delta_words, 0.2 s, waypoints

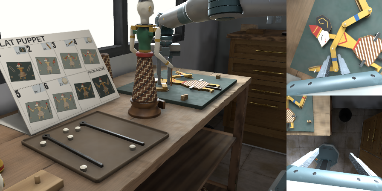R 645 80 1438, 0 100 0, 65 0 76, 128. L 90 327 1204, 0 100 0, 100 0 4, 30. Base. Camera 365, 0 31 95, 100 0 0

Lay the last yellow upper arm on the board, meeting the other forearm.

R right 0 L right 0 tipaway 0 open 5 B500500500
